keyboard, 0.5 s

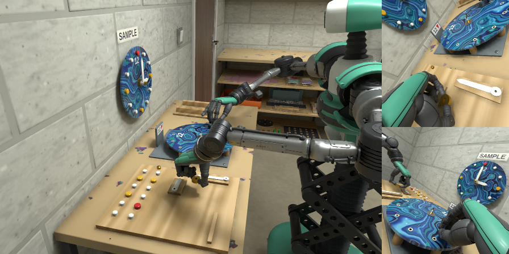R 102 459 1040, -37 77 -52, -73 -59 -34, 0, tips 15 40 125, 21 52 125, 4 50 125, -12 51 122, -28 90 109. L 13 490 677, 1 100 -1, 62 -2 -78, 10, tips 18 -29 106, 18 -64 108, 6 -44 67, -10 -40 60, -21 -41 54. Base. Camera 528, 0 42 91, 100 0 0

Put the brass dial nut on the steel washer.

L> d5 r39 w60 q42 j1 x10 index 0 1 0 middle 0 0 -2 ring 0 -1 -1 little -1 0 -2
